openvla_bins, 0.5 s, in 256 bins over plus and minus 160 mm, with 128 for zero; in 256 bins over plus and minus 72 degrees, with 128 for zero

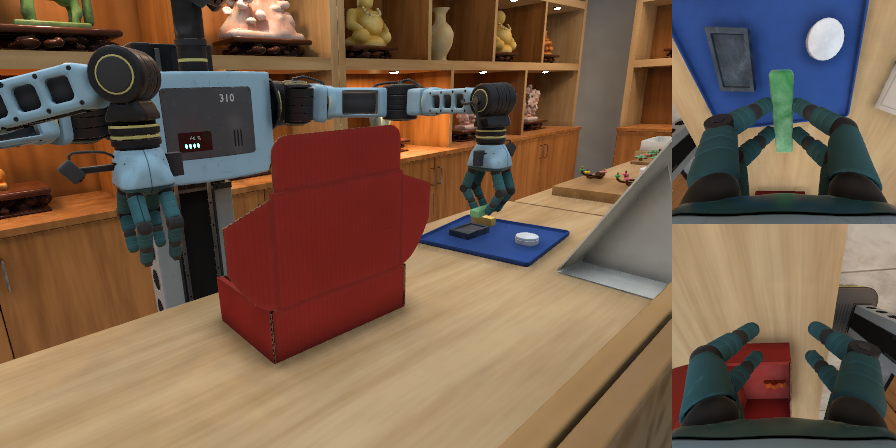R -249 30 609, 4 96 28, -60 -20 77, 50, tips 18 -33 131, 19 33 131, -19 33 131, -19 -33 131. L 325 -39 964, 4 96 28, 63 19 -75, 16, tips 19 14 131, 19 -18 131, -19 -16 131, -19 16 130. Base. Camera 342, -4 -96 -28

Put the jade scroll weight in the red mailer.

128 128 128 128 128 128 114 128 128 128 128 128 128 128 128 128 128 128 128 61 133 84 131 185 145 3 128 128 128 128 128 128 128 128 128 128 128 128 128 128 128
